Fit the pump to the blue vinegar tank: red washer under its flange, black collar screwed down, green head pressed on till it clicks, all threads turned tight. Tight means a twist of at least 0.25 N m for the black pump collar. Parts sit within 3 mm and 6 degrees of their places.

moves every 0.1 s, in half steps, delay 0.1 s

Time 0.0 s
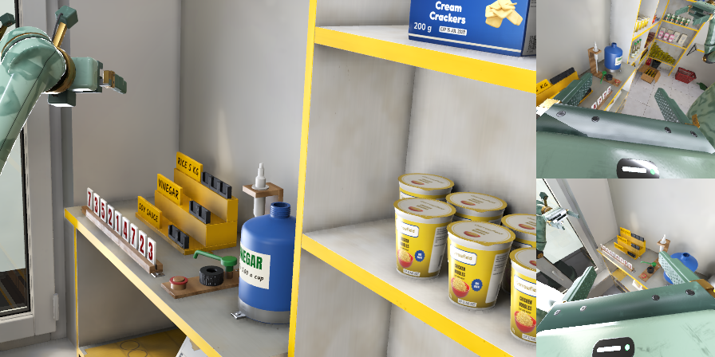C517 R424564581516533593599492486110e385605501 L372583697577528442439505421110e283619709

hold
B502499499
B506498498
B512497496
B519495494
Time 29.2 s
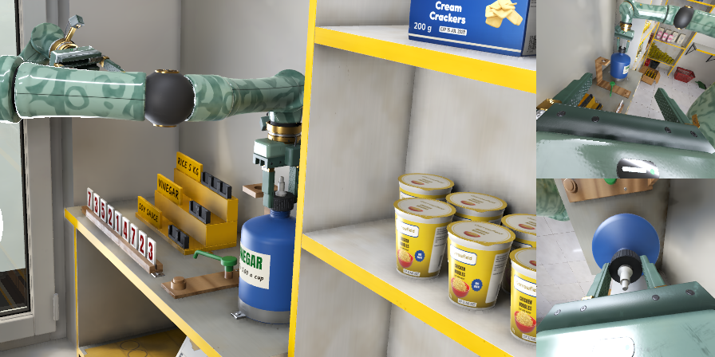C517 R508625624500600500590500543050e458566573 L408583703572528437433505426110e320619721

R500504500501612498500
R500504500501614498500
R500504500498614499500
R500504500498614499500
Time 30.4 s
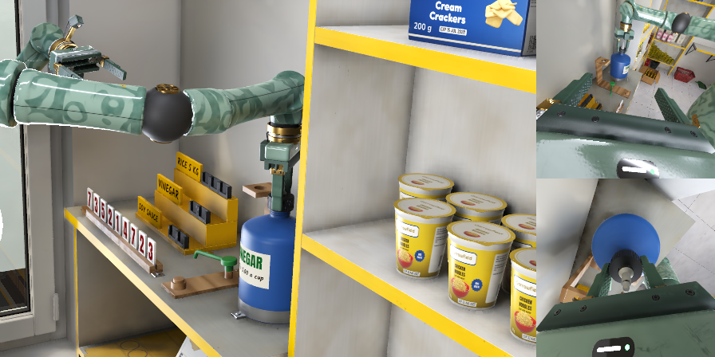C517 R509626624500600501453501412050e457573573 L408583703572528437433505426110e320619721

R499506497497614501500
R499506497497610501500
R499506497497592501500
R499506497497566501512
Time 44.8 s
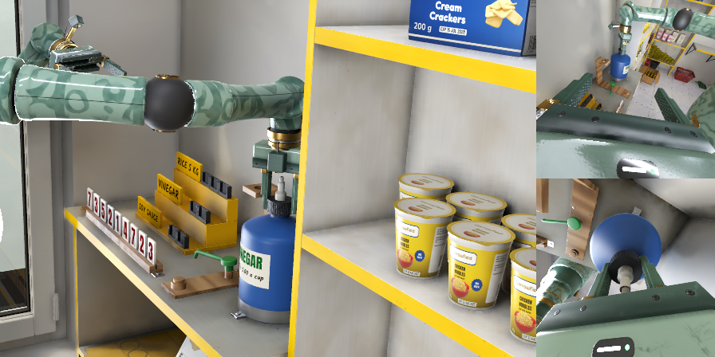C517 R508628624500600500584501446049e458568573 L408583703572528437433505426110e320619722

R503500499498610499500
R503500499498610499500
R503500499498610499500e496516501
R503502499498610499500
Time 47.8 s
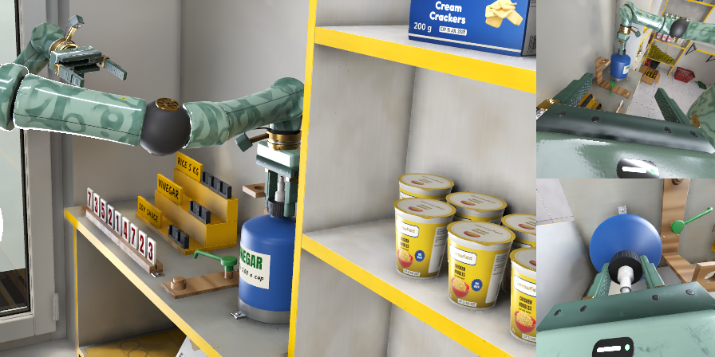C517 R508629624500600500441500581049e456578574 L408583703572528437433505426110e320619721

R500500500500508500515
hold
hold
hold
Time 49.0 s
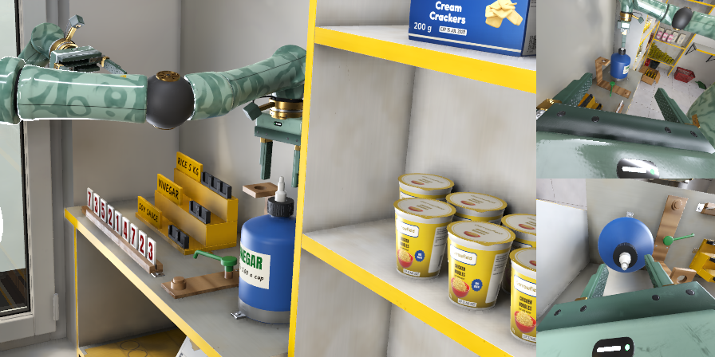C517 R507610625497600494415501552064e457564578 L408583703572528437433505426110e320619721

R458482539489444503497
R442508557487440500500
R430522570488434498500
R424528577488432498500
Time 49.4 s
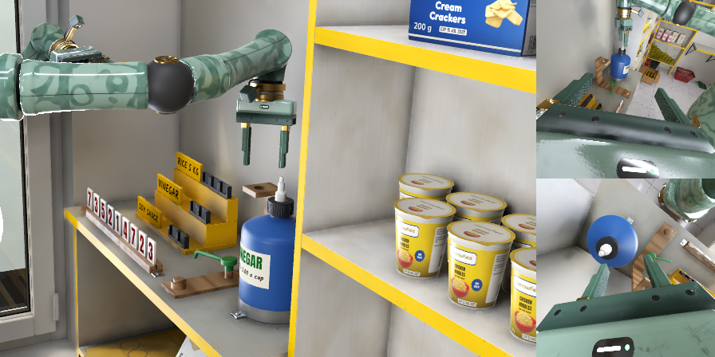C517 R496610636502599484400504509061e456562583 L408583703572528437433505426110e320619721

R421530578488432498500
R423534579488430498500
R426538577488430498497
R436550570488430498500
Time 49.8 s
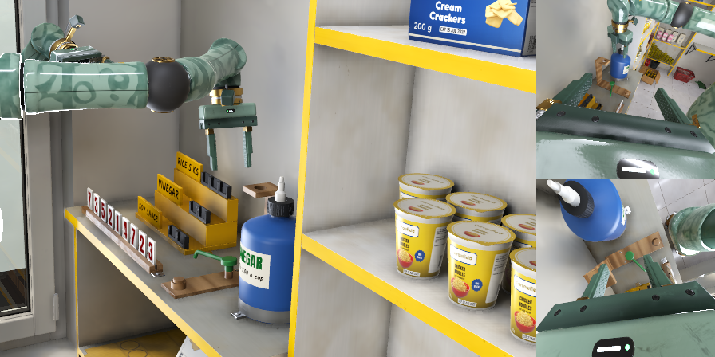C517 R479618653514597478409503458060e453564595 L408583703572528437433505426110e320619721

R450566560488432498497e478520550
R476586537490442497500
R498602514493454496500
R519610493497468497500e494550498
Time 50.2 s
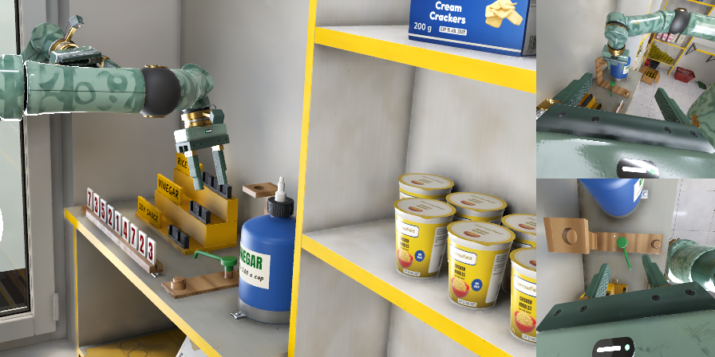C517 R473636662526594479436500423057e449572602 L408583703572528437433505426110e320619722

R531608482499478497500
R529594480
R525580481501498498497
R519556487
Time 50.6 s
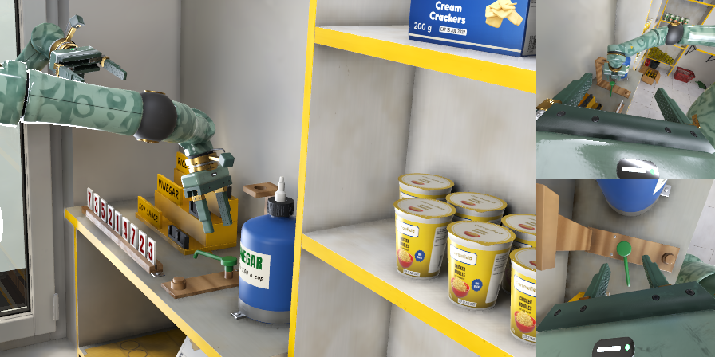C517 R479656658529594481445500417054e447582602 L408583703572528437433505426110e320619721

R511534491
R504514495
hold
R501498498
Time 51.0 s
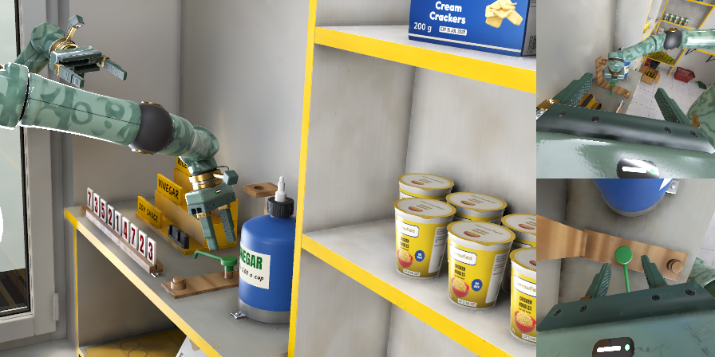C517 R480661657529594481445500417054e446585602 L408583703572528437433505426110e320619721

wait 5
R500498500
hold
R500498500
hold
hold
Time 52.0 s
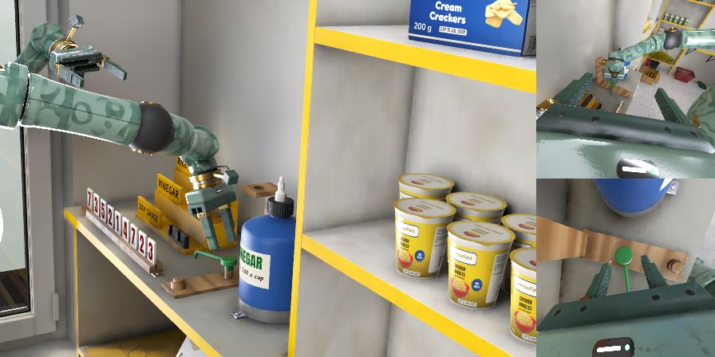C517 R480661657529594481444500417054e446585602 L408583703572528437433505426110e320619721

R504510499501500503496
R509524497501502503493
R513540493
R515548492
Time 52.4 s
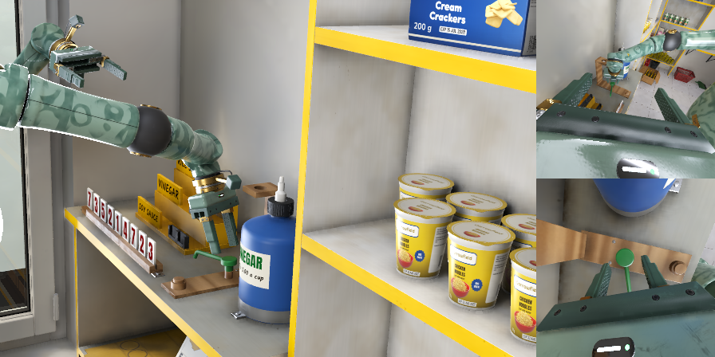C517 R482666657527594481444500417054e445588603 L408583703572528437433505426110e320619721

R511538493
R506524494
R503512497
hold
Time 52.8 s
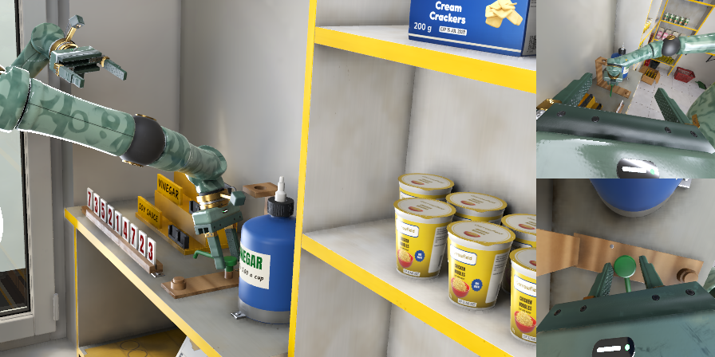C517 R484672656528594481444500417047e442592605 L408583703572528437433505426110e320619721

hold
R498498499500502500480
hold
hold
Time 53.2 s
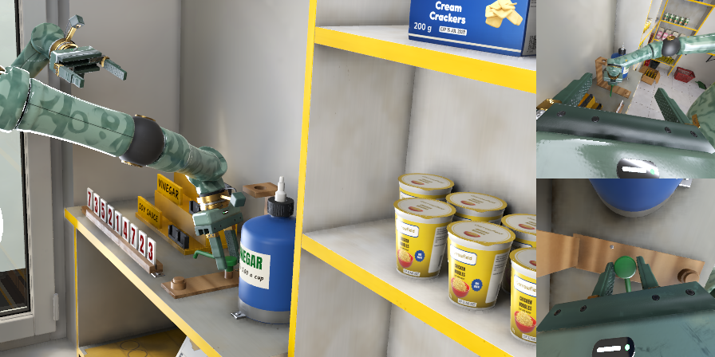C517 R484672656527594481443500418034e442592605 L408583703572528437433505426110e320619721

hold
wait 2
R500486500500500500490
R498472499
R492450504
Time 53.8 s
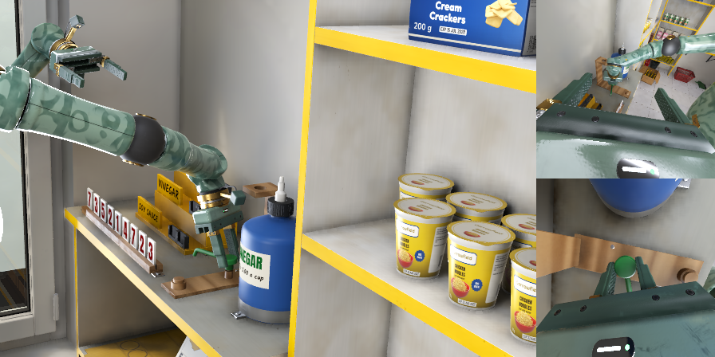C517 R484669656527594481443500418034e443590604 L408583703572528437433505426110e320619721

R486432510
R478408516
R469390520500498500500
R467380519500492500500
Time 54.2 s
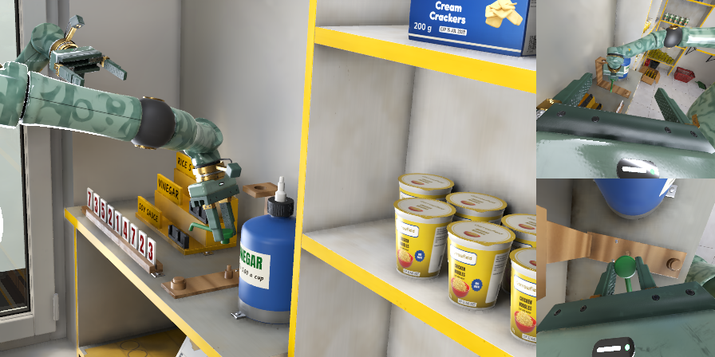C517 R480651659528594482444501417034e449579601 L408583703572528437433505426110e320619721

R469378513499484502500
R472374504499472502500
R475376492500462500500
R486382479500454500500
